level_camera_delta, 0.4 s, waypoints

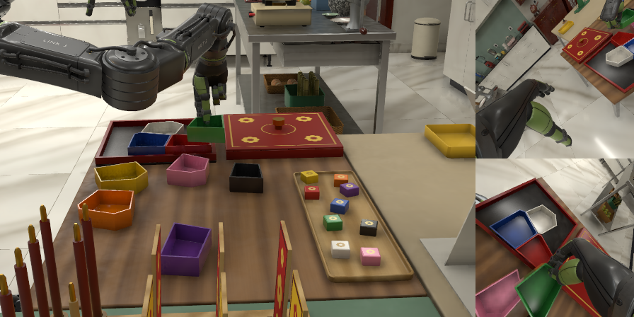R -74 397 1246, 6 96 -28, -20 28 94, 0, tips 15 40 124, 23 53 126, 6 53 125, -10 42 56, -22 42 50. L -357 220 1665, 0 100 1, -100 0 4, 96, tips 15 12 123, 21 -106 124, 4 -106 125, -13 -107 122, -28 -104 102. Base. Camera 495, 0 37 93, 100 1 0

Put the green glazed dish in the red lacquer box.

R466506622500500499500t502517493i498492497m499492496r500500500l500500500 L500500500500500500500 B500500500
